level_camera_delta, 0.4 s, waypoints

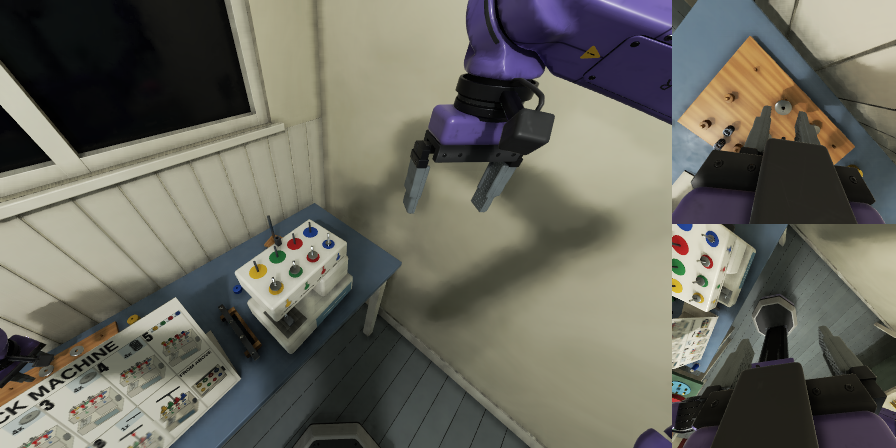R 160 198 261, 0 100 0, 100 0 3, 94. L -799 688 174, -29 95 9, 20 -3 98, 36. Base. Camera 1465, 0 68 73, 100 0 0

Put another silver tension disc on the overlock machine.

R501500500 L489530501501500502500 B500500500
